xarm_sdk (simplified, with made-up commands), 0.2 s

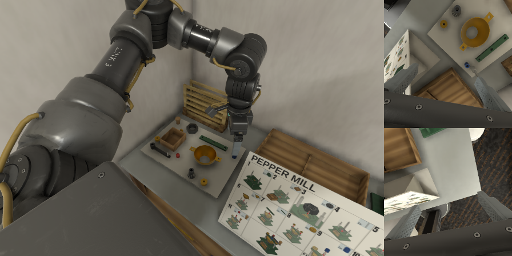R 516 -366 1165, 0 0 -100, 0 -100 0, 110. L 509 224 1077, 2 -3 -100, 77 64 0, 110. Base. Head 42 44. Camera 112 55 1521, 53 48 -70, 67 -74 0
right.set_servo_cartesian([516.3, -366.3, 1164.7, -180.0, 0.1, 0.0])
right.set_gripper_position(850)
left.set_servo_cartesian([509.0, 223.5, 1076.6, -179.8, 2.2, 129.5])
left.set_gripper_position(850)
base.move(0.0, 0.0, 0.0)
head.move(42.0, 44.0)

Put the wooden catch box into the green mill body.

right.set_servo_cartesian([515.9, -366.7, 1164.9, -180.0, 0.0, 0.0])
left.set_servo_cartesian([524.6, 250.7, 1059.4, -180.3, 2.3, 153.5])
